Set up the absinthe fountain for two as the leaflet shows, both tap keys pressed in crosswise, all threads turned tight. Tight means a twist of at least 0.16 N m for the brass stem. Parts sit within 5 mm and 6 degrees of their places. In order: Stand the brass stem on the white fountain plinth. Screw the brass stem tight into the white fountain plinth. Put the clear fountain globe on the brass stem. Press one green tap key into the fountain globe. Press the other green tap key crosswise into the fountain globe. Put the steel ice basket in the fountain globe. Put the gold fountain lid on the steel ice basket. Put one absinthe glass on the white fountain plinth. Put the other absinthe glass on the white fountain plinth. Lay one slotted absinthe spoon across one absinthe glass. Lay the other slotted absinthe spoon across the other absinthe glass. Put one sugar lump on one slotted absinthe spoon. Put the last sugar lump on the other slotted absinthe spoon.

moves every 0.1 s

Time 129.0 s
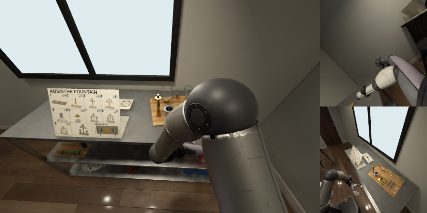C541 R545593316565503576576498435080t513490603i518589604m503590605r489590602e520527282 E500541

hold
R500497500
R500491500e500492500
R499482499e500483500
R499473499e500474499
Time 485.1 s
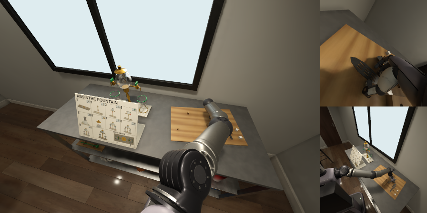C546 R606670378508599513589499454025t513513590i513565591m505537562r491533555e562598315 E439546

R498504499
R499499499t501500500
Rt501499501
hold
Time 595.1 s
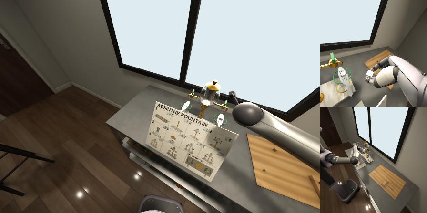C546 R588599327502587549600500495005t513527604i513551605m506538554r492535549e606567247 E511546

B511538527
B514549534
B515554538
B514551536
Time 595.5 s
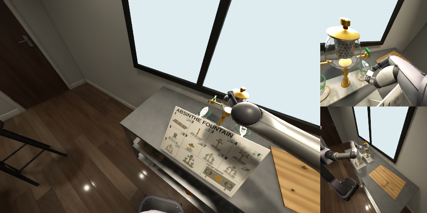C546 R588598327502587548600500495005t513527604i513551605m506538554r492535549e607567246 E511546

B512543531
B509531522
B505516511
hold
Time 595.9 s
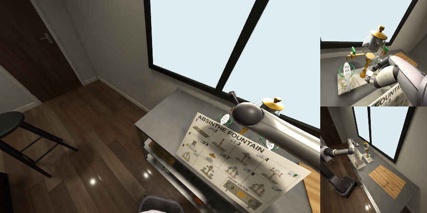C546 R589598327503588548600500495005t513527604i513551605m506538554r492535549e608567245 E511546

Rt502506499r500501499
hold
hold
hold
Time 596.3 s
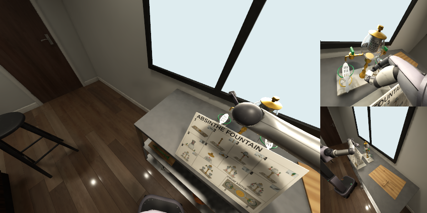C546 R588599327502587549600500495005t514527604i513551605m506538554r492536548e607567246 E511546

hold
hold
hold
hold
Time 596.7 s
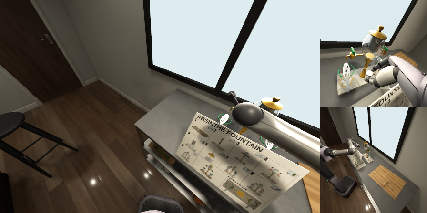C546 R588599327502587549600500495005t514527604i513551605m506538554r492536548e607567246 E511546

hold
R498502509500504500500
R498506519499510500500t499507498
R497515532499518500500
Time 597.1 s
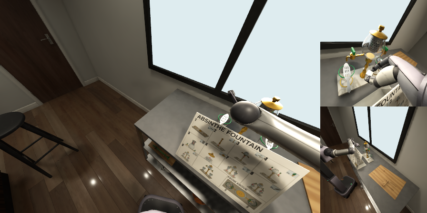C546 R588599329504587548600500492005t514527604i513551605m506538554r492536548e606566249 E511546

R497525541500525500500
R499538546501532499500e467497566
R503547546503535498500e460499566
R509552543505534496500e458507560
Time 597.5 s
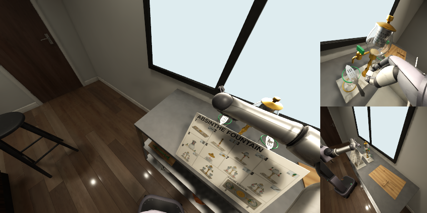C546 R589610342518588544592500461005t513527604i513551605m506538554r492536548e597565268 E511546

R515551538507531495500
R517541531507523495500
R516530523506516496500
R511516514
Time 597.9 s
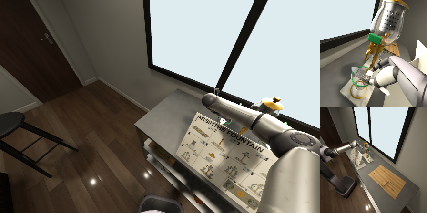C546 R594624353535584542577500436005t513527604i513551605m506538554r492536548e585570282 E511546

R506507506
hold
hold
hold
